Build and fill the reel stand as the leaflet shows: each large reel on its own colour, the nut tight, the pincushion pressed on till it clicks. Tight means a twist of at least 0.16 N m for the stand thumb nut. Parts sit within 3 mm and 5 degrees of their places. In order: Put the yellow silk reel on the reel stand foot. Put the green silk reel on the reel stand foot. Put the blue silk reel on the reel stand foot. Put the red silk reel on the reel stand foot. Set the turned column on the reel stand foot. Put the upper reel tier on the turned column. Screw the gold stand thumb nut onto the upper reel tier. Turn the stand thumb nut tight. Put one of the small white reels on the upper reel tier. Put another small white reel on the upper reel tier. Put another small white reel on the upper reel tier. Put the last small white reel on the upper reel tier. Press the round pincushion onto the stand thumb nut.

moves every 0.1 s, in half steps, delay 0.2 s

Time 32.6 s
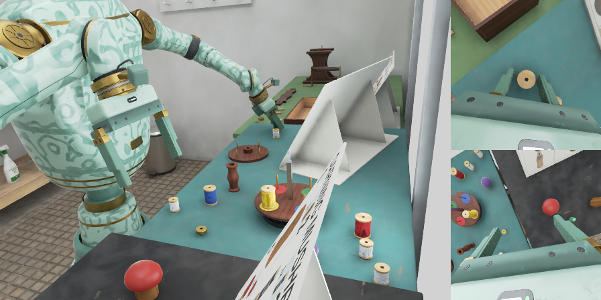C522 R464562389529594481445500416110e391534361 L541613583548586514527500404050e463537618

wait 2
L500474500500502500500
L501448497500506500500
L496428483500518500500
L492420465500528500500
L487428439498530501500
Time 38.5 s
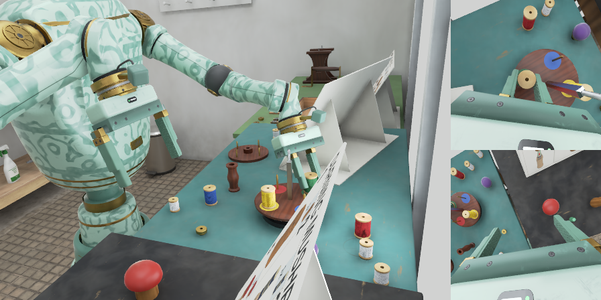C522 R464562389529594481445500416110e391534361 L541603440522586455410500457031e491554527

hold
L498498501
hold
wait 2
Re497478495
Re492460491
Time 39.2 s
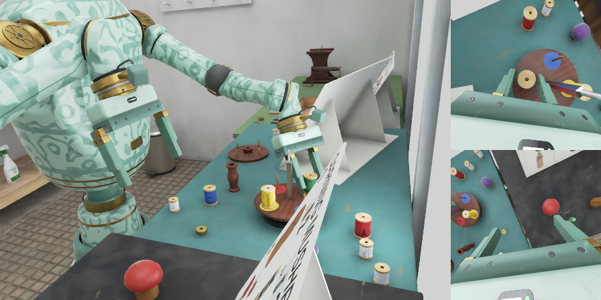C522 R464562389529594481445500416110e391534361 L541603440522586455410500457044e491554527

Re493460493
Re494462494
Re491464494
Re495466496
Re496470498
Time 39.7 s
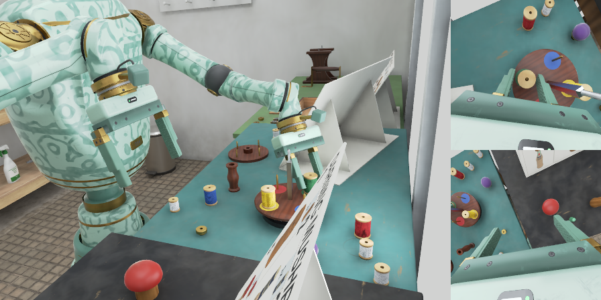C522 R464563389529594481445500416110e389526359 L541603440522586455410500457044e491554526

Re493474497
Re496476498
hold
hold
hold
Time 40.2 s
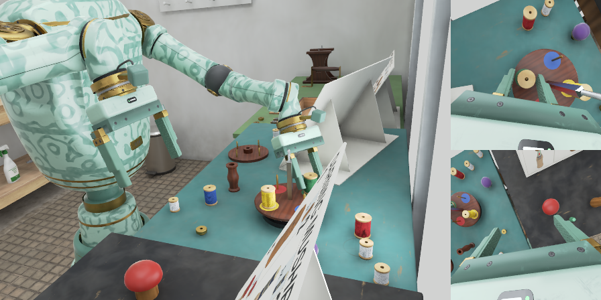C522 R463563389529594481445500416110e388518358 L541603440522586455410500457044e491554526

hold
R512510518500494500460 L498476501
R529522538500486500460 L500452500
R545532559500480500460 L500432500
R552540574500474500484e581530512 L499422503501496502500
R555546581500470500500 L498416516503484505500
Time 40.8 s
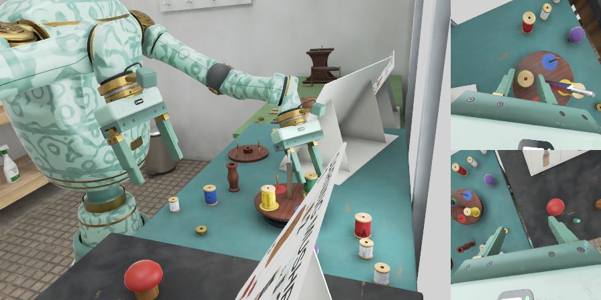C522 R467565392530594483450500414074e393520358 L541598440522586455410500457044e492553527

R552548585501470497500 L496420531505474504500
R541548590501470497500 L490446561505472504500
R529548593499468498500 L483470587504474507500
R513548598500468500500 L480490601504476507500
R500550600502468499500 L480500601505478504500e498520582
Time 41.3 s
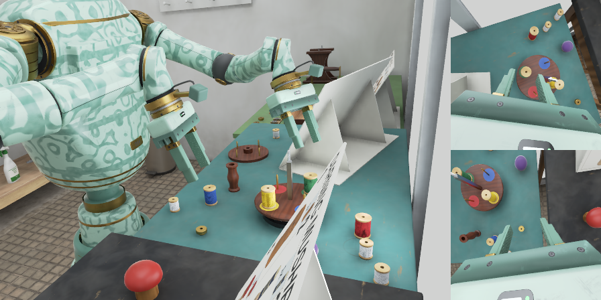C522 R480578414533594491474500403058e415531364 L540578447527588461418499443044e497547533

R486548597502470499500 L478504600505478504500e494518580
R474548596501470497500 L478502600506478506500
R469548596501472497500 L479504604506478506500
R470546591500476500500 L479504604504476507500
R481540567500478500500 L478504602504476507500
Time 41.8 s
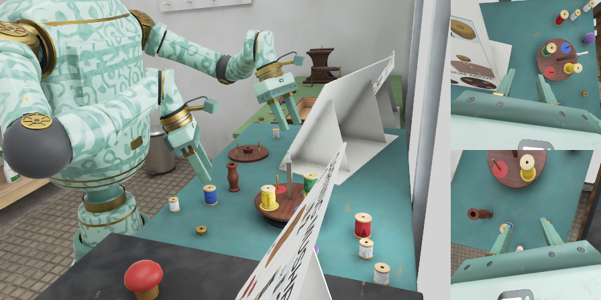C522 R480591440535594501503500400058e429544375 L535577474531590470432499427044e497551556

R491536541502480499500 L478504602506478506500
R497522521502486499500 L478502602506478506500
L477506601504476507500e471486581
L479518597504474507500e464492573
L483530585505474504500
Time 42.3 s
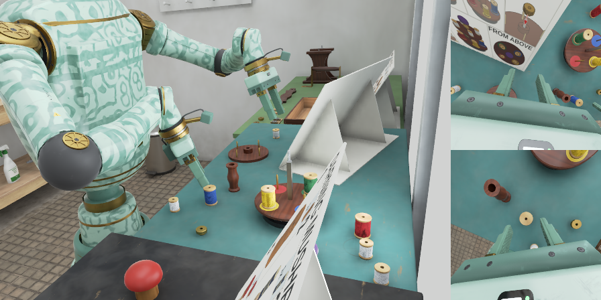C522 R476601456534594508522500402058e433553383 L529578502533592480449499414044e492549580

L488540551505480504500
L493544519503486505500
L499530506502492503500
hold
hold
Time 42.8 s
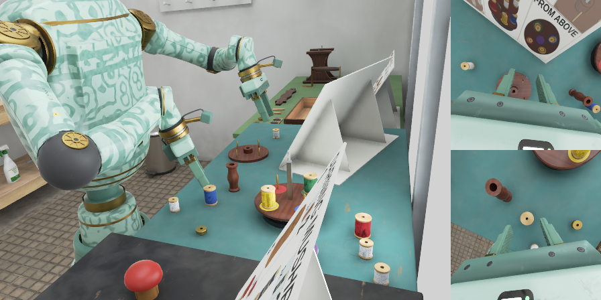C522 R476601456534594508523500403058e433553383 L526585519533594488466500406044e485549592

hold
R506520498
R512538497
R512542500
R511536502
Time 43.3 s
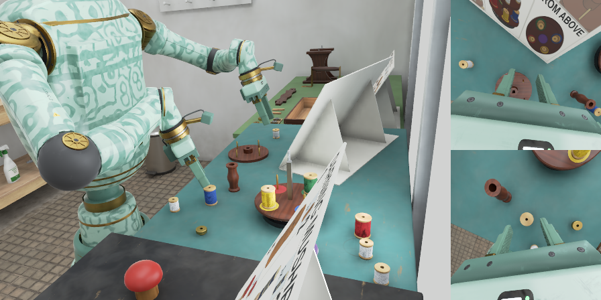C522 R476603456534594508522500403058e432553384 L526587520532594490469500405044e485549592

R511536502
R511532502
R506518501
hold
hold
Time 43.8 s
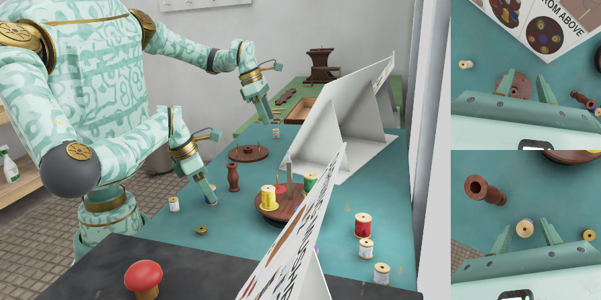C522 R480614456534594508522500403058e431558386 L526587520532594490468500405044e485549592

hold
hold
R500500500500500500470
hold
hold
hold
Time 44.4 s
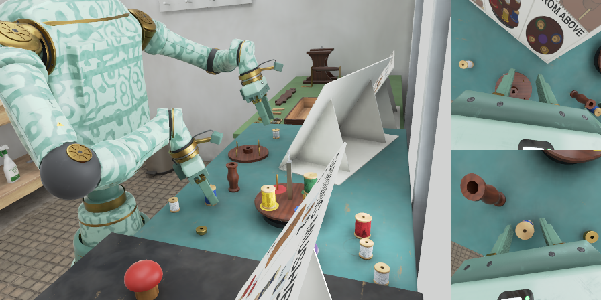C522 R480614456534594508523500403040e431558386 L526587520532594490468500405044e485549592

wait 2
R500480500
R500458500
R498440501
R498432501
R500442500
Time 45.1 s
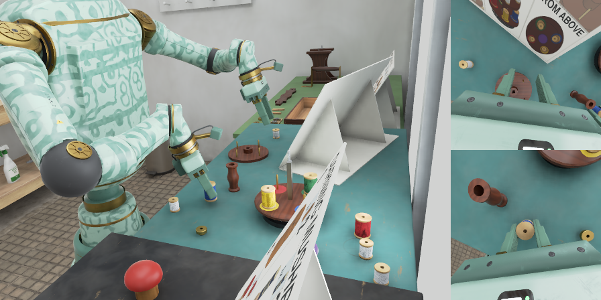C522 R480612456535593508523500403031e432556385 L526587519532594490468500405044e485549592

R500456500
R500474500
hold
hold
hold
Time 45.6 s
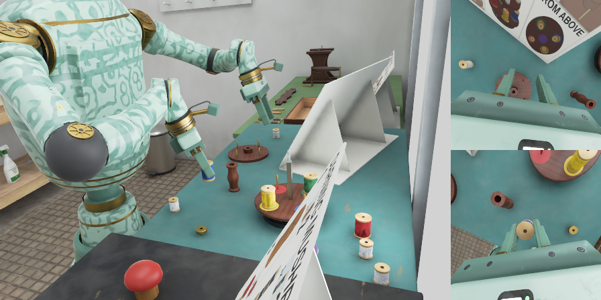C522 R480597456534594508522500403031e436549384 L526587520532594490468500405044e485549592

B499497504
B497487515
B496475530
B494466542
B493461548
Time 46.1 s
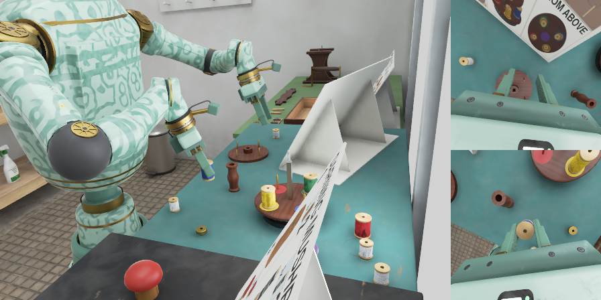C522 R480597456534594509526500403031e437549383 L523588521532594490471500404044e481549592

B494461548
L500500500 B494466542
B495476530
B498488514
hold
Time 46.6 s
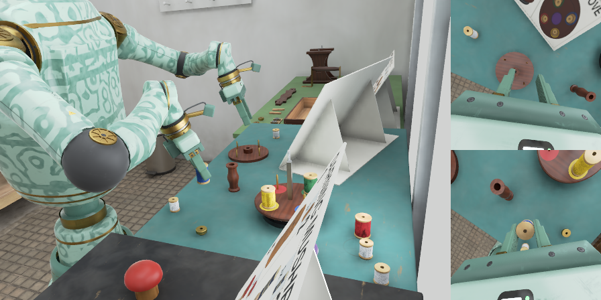C522 R477597452532594515541500409031e447549374 L509587523533594496488500401044e457549587

hold
hold
hold
R500504500e504496500 L500504500e502496503
R500518500e517494496 L500518500e511494510
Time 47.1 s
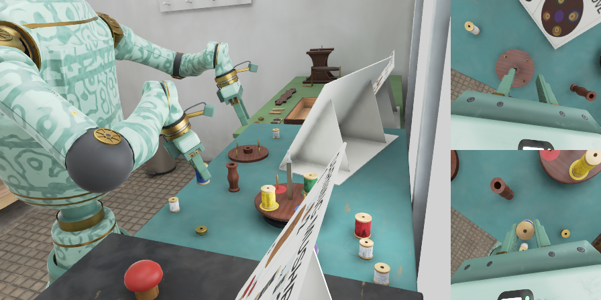C522 R477597452532594515542500409031e449549372 L508587523533594496489500401044e453549586

R498532501e526500495 L501532502e516500514
R500538500e529508498 L498538501e516510514
R501528502e526502500 L498530501e514510510
R498512501e522488500 Le509498506
Re512484500
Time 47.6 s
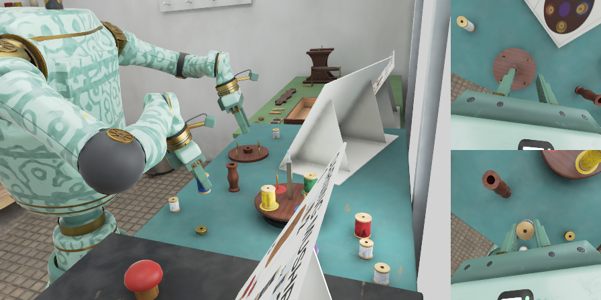C522 R477604452532594515542500409031e454550372 L508595523533594497489500401044e456550589

hold
hold
hold
R500478500
R502454496500498500500
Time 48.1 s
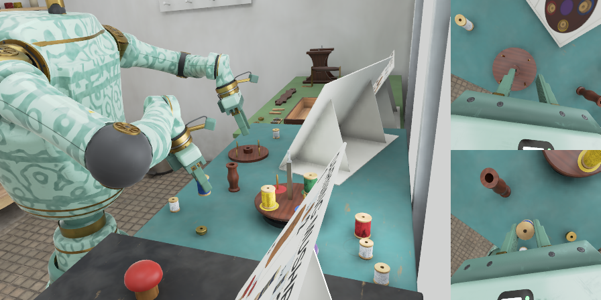C522 R477605452532594515542500409031e457548372 L508595524533594496489500401044e457550590

R521446474500496500500
R545452452500496500500
R558454439500496500500
R559456436500496500500
R560456435500496500500
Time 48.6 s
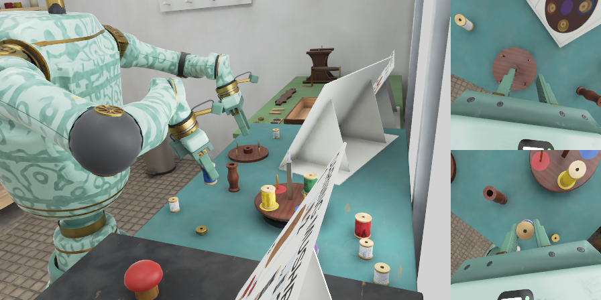C522 R482595447532594516544500410031e455540366 L508595524533594496489500401044e457550590

R560458435500496500500
R561458437498496501500
R564460440497496499500
R571468445499494498500
R578480452499494498500
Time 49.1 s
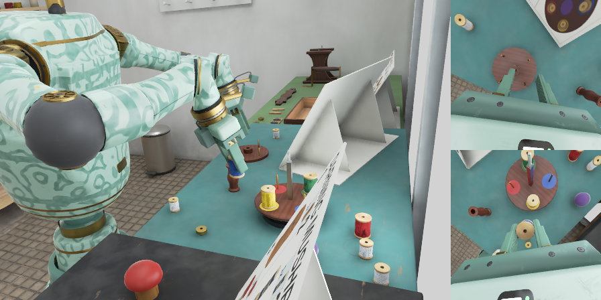C522 R498583429530594517548501412031e448532356 L508595523533594496489500401044e457550590

R585500469500494500500
R587520491500494500500
R582538514499496498500 L500500500
R573546524498496497500
R553544523
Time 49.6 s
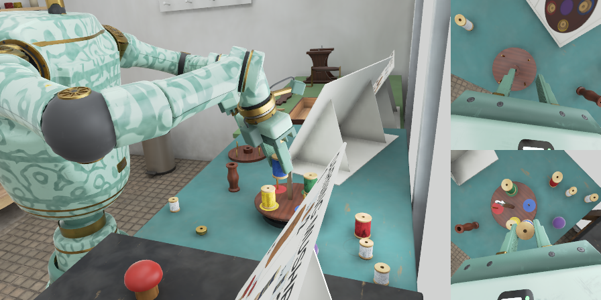C522 R520581419528594519553501415031e451532360 L508595523533594496489500401044e457550590

R535536518501498497500
R518520510
hold
hold
R497500502
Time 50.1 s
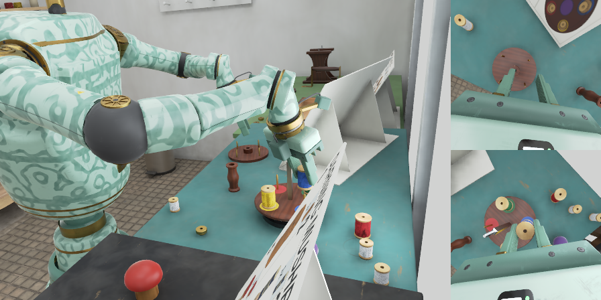C522 R534591423529594519555500417031e459538370 L508596523533594496489500401044e457550590

R498502501
R497508502
R496514500
R496518500500498500500
R497522499
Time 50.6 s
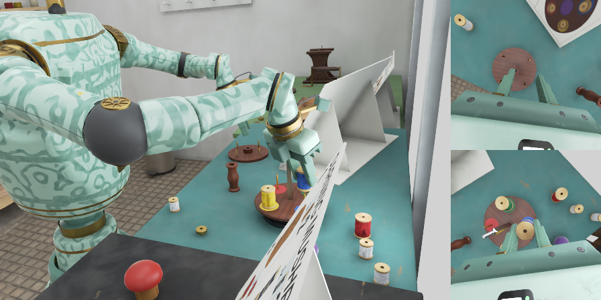C522 R533592424529594519555500417031e459538370 L508596523533594496489500401044e457550590

R500534500
R500544500
R498544501
R498536501
R498520501
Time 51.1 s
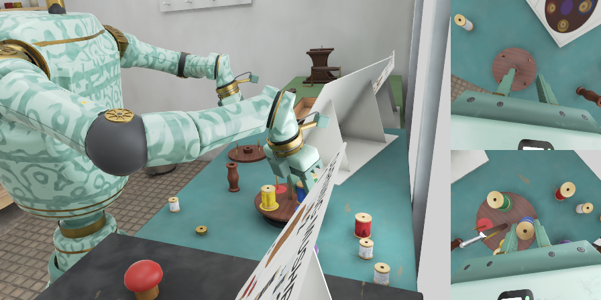C522 R533601424528594520556500417031e458543371 L508596523533594496489500401044e457550590

hold
hold
R497502499500500500513
hold
R500498500
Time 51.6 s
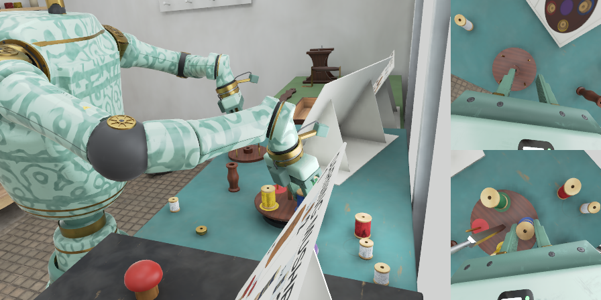C522 R533605424529594520556500417032e458545372 L508596523533594496489500401044e457550590

hold
R500498500
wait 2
R498474501500500500514
R498448501500502500500
R500428500500504500500
